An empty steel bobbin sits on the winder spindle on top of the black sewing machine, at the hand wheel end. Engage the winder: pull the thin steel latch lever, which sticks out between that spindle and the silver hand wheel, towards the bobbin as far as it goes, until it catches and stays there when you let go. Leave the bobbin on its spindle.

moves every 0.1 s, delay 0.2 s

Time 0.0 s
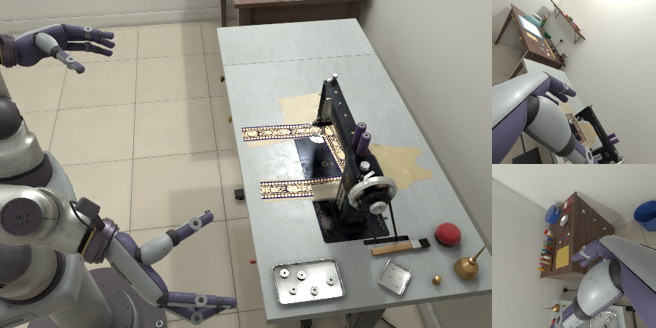C549 R491644327591517537526546415106t516488636i528615637m505616638r482616634 L422634442595521476478489403105t517512636i528385637m505384638r482384634

hold
Rt508504502i500504499m500501500
Rt541529501i502517492m500512499r500505499
Rt563562485i503527485m500527494r498516494
Rt554589463i504537472m500542482r497526488
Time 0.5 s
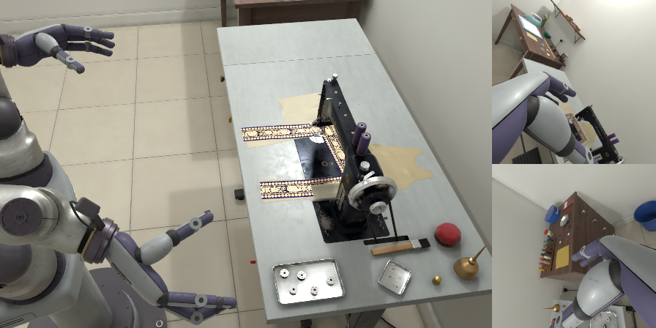C549 R491644327591517537526546415106t518488636i528616637m506616638r482616634 L422634442595521476478489403105t517512636i528385637m506384638r482384634

Rt510594449i503526478m500539477r496535477
Rt483565461m500522484r497527480
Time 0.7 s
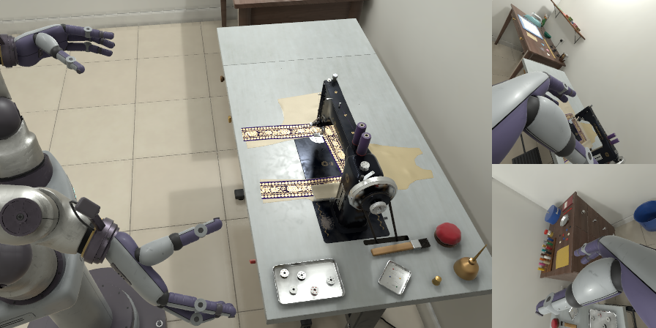C549 R491644327591517537526546415098t559515636i530631630m505629637r482622632 L422634442595521476478489403105t517512636i528385637m506384638r482384634

Rt477532482m500510490r499511491
Rt487509496i500498502m500501498r500501499
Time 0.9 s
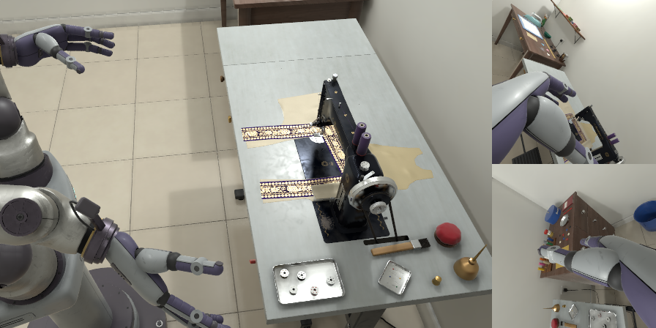C549 R491644327591517537526546415060t588580601i533654612m505659622r480644621 L422634442595520476478489403105t517512636i528385637m506384638r482384634

Rt495493507i497473523m500476518r501488510
Rt491476513i493437533m500421527r505450524
